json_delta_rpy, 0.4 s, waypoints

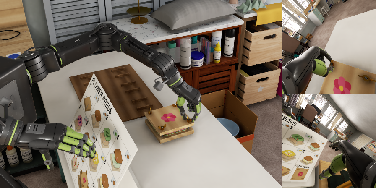R 450 -117 267, 36 21 -91, 78 46 42, 96, tips 15 -12 123, 21 106 124, 4 107 125, -13 107 122, -28 105 102. L 572 408 69, 1 0 -100, -100 -9 -1, 6, tips 16 -32 124, 22 -62 125, 7 -44 74, -10 -40 66, -21 -39 59. Base. Camera 918 -630 870, -39 75 -54, 90 44 -4

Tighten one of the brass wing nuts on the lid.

{"right": {"position": {"x": 0.4, "y": 0.1, "z": -0.2}, "thumb": {"thumb_x": -0.8, "thumb_y": 0.2, "thumb_z": 0.5}, "index": {"index_x": 0.0, "index_y": 0.1, "index_z": 0.3}, "middle": {"middle_x": -0.1, "middle_y": -0.2, "middle_z": 0.0}, "ring": {"ring_x": -0.3, "ring_y": -0.1, "ring_z": 0.1}, "little": {"little_x": -0.7, "little_y": 0.3, "little_z": -0.1}}, "left": {"position": {"x": -1.6, "y": -0.9, "z": -1.2}, "rotation": {"roll": -0.2, "pitch": 1.0, "yaw": 7.0}, "grip": 0.03, "thumb": {"thumb_x": -1.0, "thumb_y": 0.0, "thumb_z": 0.0}, "index": {"index_x": -4.0, "index_y": -2.0, "index_z": 0.0}, "middle": {"middle_x": 0.0, "middle_y": 0.0, "middle_z": 0.1}, "ring": {"ring_x": -0.1, "ring_y": -0.1, "ring_z": 0.1}, "little": {"little_x": 0.0, "little_y": 0.0, "little_z": 0.7}}}
